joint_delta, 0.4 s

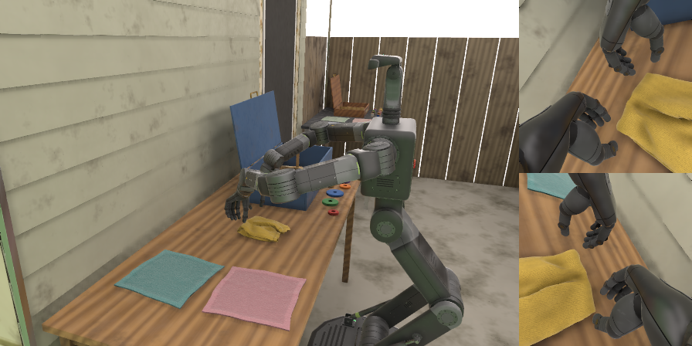R joints 82 22 -100 84 63 -48 38, 534 -14 868, -8 -5 -100, 81 57 -9, 34, tips 15 22 124, 21 71 125, 4 71 126, -13 72 122, -28 73 109. L joints 78 38 -94 88 67 -47 23, 543 131 867, -7 6 -100, -82 57 9, 34, tips 14 -23 124, 21 -71 125, 4 -71 125, -13 -72 121, -28 -74 110. Torso joints 320. Base. Camera -62 1545 1572, 33 -89 -31, -94 -35 1

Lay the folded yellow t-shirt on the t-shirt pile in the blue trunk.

R492485500472506506487501t500500500i500500500m500500500r500500500l500499500 L493479500475504503495501t500500500i500500500m500500500r500500500l500500500 B500500500
